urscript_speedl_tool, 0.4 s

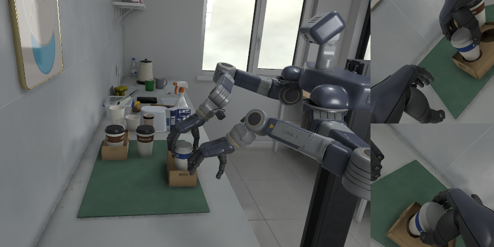R 20 444 968, -7 100 0, -97 -7 -24, 65, tips 15 9 125, 21 89 126, 4 89 125, -13 86 121, -27 84 111. L 92 446 809, -14 99 2, 98 14 -17, 68, tips 15 -6 124, 21 -89 126, 4 -88 125, -12 -89 122, -27 -90 109. Base. Camera 584, 2 33 94, 100 -6 0

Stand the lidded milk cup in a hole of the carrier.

speedl(in_tool([0.002, -0.006, 0.088, 0.00, 0.00, 0.00]), a=5) # right
rq_move(121) # right
set_thumb([0.000, 0.000, 0.000]) # right
set_index([0.000, 0.000, 0.000]) # right
set_middle([0.000, 0.000, 0.000]) # right
set_ring([0.000, 0.000, 0.000]) # right
set_little([0.000, 0.000, 0.000]) # right
speedl(in_tool([0.000, 0.000, 0.000, 0.00, 0.00, 0.00]), a=5) # left
rq_move(74) # left
set_thumb([0.000, 0.000, 0.000]) # left
set_index([0.000, 0.000, 0.000]) # left
set_middle([0.000, 0.000, 0.000]) # left
set_ring([0.000, 0.000, 0.000]) # left
set_little([0.000, 0.000, 0.000]) # left
set_base([0.000, 0.000, 0.000])
